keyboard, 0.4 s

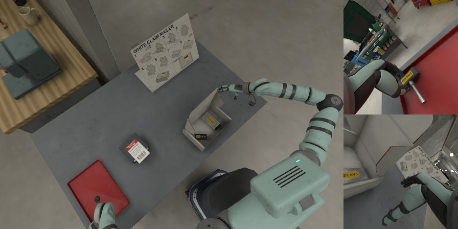R 320 958 492, -15 99 7, -89 -16 42, 81, tips 13 -11 103, 18 89 104, 4 90 105. L -352 1060 -162, 0 100 0, 66 0 75, 20, tips 13 -24 104, 18 -56 105, 4 -56 105. Base. Camera 1887, 0 93 36, 100 0 0

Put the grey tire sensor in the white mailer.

R> x1 L> r35 x16 thumb 0 -1 0 index -1 2 0 middle 0 2 -1
